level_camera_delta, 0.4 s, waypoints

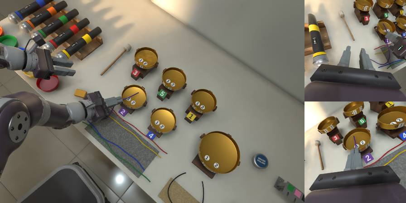R -67 690 299, 71 50 49, 49 15 -86, 1. L -251 641 402, 71 65 27, 36 -1 -93, 30. Camera 749, 9 91 40, 100 -10 0

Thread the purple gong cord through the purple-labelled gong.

R501500500501500500512 L500500500
